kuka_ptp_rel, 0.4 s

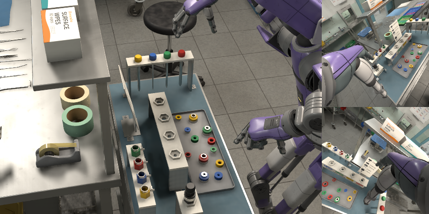R joints 151 37 -80 111 -84 100 -105, 413 -79 411, 0 0 -100, 100 0 0, 96, tips 15 -12 123, 21 106 124, 4 106 125, -13 107 122. L joints 99 94 -36 108 117 -89 1, 354 366 350, -4 -16 -99, -90 44 -3, 72, tips 15 12 123, 16 -105 124, 6 -44 75, -10 -41 66. Torso joints 463. Base. Camera 773 1155 1268, -15 -72 -68, -98 19 1

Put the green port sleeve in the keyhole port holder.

R: PTP_REL {A1 -0.32, A2 0.06, A3 -0.17, A4 0.17, A5 -0.16, A6 -0.20, A7 0.07}
L: PTP_REL {A1 2.23, A2 -5.69, A3 -1.44, A4 -2.26, A5 1.63, A6 -3.30, A7 -9.31}
L: GRIP(72.0)
SET_torso({t1 1.4})
